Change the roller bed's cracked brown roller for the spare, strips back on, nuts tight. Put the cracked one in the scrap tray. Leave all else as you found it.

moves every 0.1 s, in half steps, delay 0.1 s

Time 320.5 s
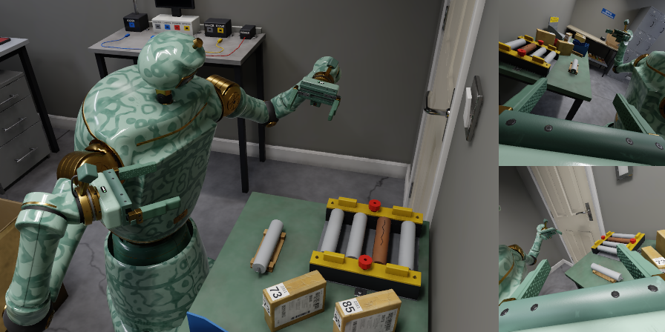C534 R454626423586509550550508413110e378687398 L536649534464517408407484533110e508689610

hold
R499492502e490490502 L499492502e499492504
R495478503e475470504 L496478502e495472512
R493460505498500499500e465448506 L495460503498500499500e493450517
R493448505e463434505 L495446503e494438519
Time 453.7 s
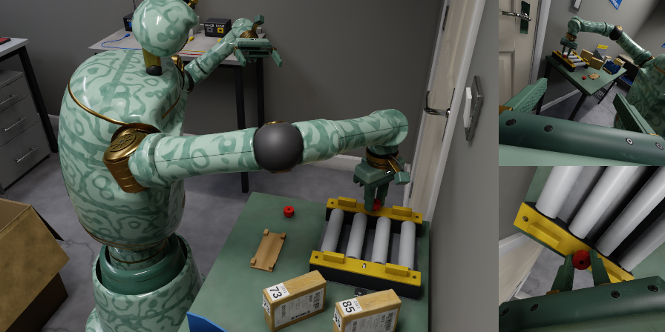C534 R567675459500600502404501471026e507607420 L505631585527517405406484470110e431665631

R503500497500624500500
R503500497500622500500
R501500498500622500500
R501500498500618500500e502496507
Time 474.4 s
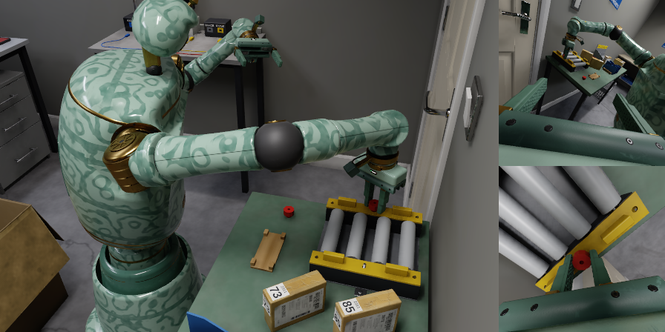C534 R567676459500600501448499586028e507606421 L505631585527517405406484470110e431665631

hold
hold
R500498500500496497500
R500498500498474499500
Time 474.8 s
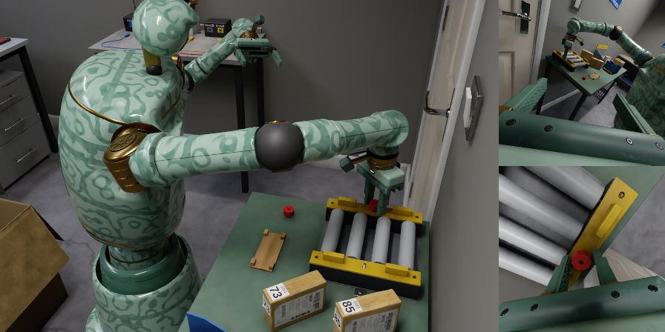C534 R567676459500600501459499591037e507607421 L505631585527517405406484470110e431665631

R498498499500448500500
R497498500500418500500
R499498502500396500500
R500498500500386500500
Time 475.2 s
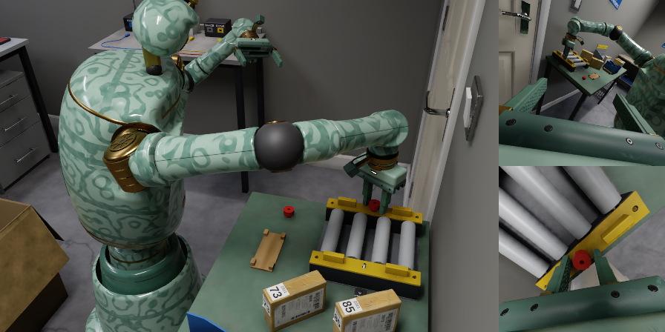C534 R567676459501600501423500564037e507607421 L505631585527517405406484470110e431664631

R500500500500384500500
R498500499498384499500
R498498499498382499500
R498498499497384500500
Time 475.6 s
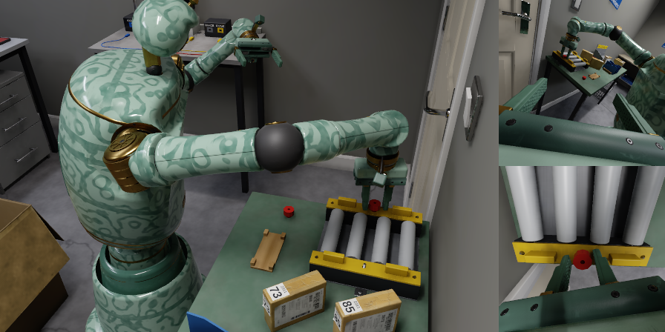C534 R567676459501600501401501487037e507607420 L505631585527517405406484470110e431665631

R500498500499382502500
R500500500500384500500
R499500502500382500500
R498498499500384500500
